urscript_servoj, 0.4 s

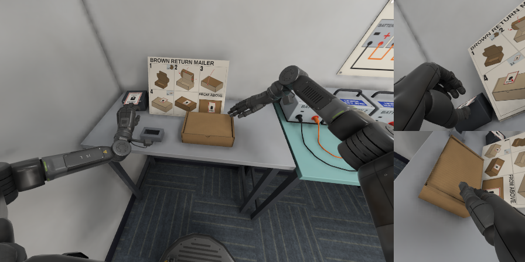R joints 80 27 -72 49 102 -77 -62, 604 -182 106, -2 -10 -100, 18 98 -10, 28, tips 55 104 74, 27 140 101, 4 153 102, -18 145 98, -40 124 84. L joints 52 60 -84 96 -54 -58 128, 596 357 101, 87 12 -47, -46 -7 -88, 22, tips 15 -28 125, 21 -65 125, 4 -66 125, -13 -66 122, -28 -68 110. Torso joints 330. Base. Camera 81 10 562, 68 8 -73, 11 -99 0
servoj([1.4003, 0.4722, -1.2647, 0.8568, 1.7794, -1.3515, -1.0828]) # right
rq_move(181) # right
set_thumb([0.055, 0.104, 0.074]) # right
set_index([0.027, 0.140, 0.101]) # right
set_middle([0.004, 0.153, 0.102]) # right
set_ring([-0.018, 0.145, 0.098]) # right
set_little([-0.040, 0.124, 0.084]) # right
servoj([0.8998, 1.0520, -1.4618, 1.6711, -0.9370, -1.0156, 2.2372]) # left
rq_move(197) # left
set_thumb([0.015, -0.028, 0.125]) # left
set_index([0.021, -0.065, 0.125]) # left
set_middle([0.004, -0.066, 0.125]) # left
set_ring([-0.013, -0.066, 0.122]) # left
set_little([-0.028, -0.068, 0.110]) # left
set_torso([0.330])
set_base([0.000, 0.000, 0.0000])

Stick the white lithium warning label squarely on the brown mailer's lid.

servoj([1.4005, 0.4733, -1.2663, 0.8601, 1.7766, -1.3489, -1.0788]) # right
rq_move(180) # right
set_thumb([0.056, 0.104, 0.074]) # right
set_index([0.027, 0.144, 0.097]) # right
set_middle([0.004, 0.153, 0.103]) # right
set_little([-0.040, 0.125, 0.083]) # right
servoj([0.9327, 0.9601, -1.4279, 1.2543, -1.1309, -0.7948, 2.5487]) # left
rq_move(198) # left
set_thumb([0.015, -0.028, 0.124]) # left
set_base([0.000, 0.000, 0.0001])
